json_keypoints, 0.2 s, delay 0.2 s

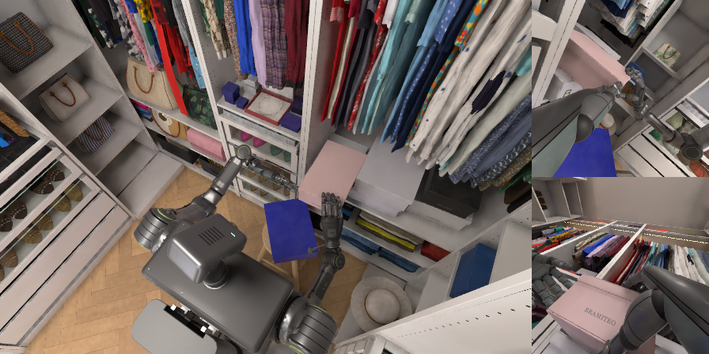R 601 -91 852, 86 51 -10, 5 12 99, 106, tips 18 -13 147, 24 112 150, 4 111 149, -15 109 145, -33 124 121. L 518 127 844, -76 -56 -33, -61 79 7, 36, tips 66 -123 88, 32 -171 115, 5 -184 120, -21 -172 116, -47 -144 105. Camera -23 -242 2107, 42 31 -86, 52 -85 -5
{"right": {"points": [497.9, -151.8, 864.5, 597.6, -98.5, 789.6, 603.5, -83.3, 914.8], "thumb": [18.1, -12.7, 146.8], "index": [23.9, 111.8, 149.6], "middle": [3.6, 110.9, 149.3], "ring": [-15.1, 109.2, 144.8], "little": [-33.5, 124.3, 121.4]}, "left": {"points": [609.4, 193.9, 883.5, 500.9, 148.9, 846.2, 535.2, 104.6, 842.2], "thumb": [66.4, -123.4, 88.3], "index": [32.1, -170.9, 115.2], "middle": [5.3, -183.8, 120.3], "ring": [-21.0, -172.2, 115.6], "little": [-47.0, -143.7, 104.8]}}

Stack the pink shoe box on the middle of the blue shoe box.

{"right": {"points": [492.9, -150.8, 867.6, 592.1, -96.2, 799.4, 598.3, -82.9, 909.5], "thumb": [23.0, 16.3, 151.8], "index": [24.5, 94.4, 150.4], "middle": [4.8, 100.8, 149.2], "ring": [-15.1, 103.3, 145.0], "little": [-33.4, 124.3, 121.4]}, "left": {"points": [602.3, 190.9, 887.3, 493.5, 147.9, 849.6, 524.3, 105.2, 846.3], "index": [32.2, -170.9, 115.1], "middle": [9.8, -180.6, 123.0], "ring": [-21.0, -172.3, 115.6], "little": [-47.6, -146.1, 101.4]}}
